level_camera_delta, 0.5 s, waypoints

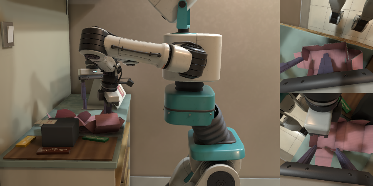R -195 333 1396, 6 99 -15, -93 0 -38, 82. L -140 397 1337, -11 96 25, 36 28 -89, 0. Base. Camera 412, 0 19 98, 100 -1 0

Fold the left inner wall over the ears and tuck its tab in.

R498518502500500500500 L500507500500500500500 B500500500
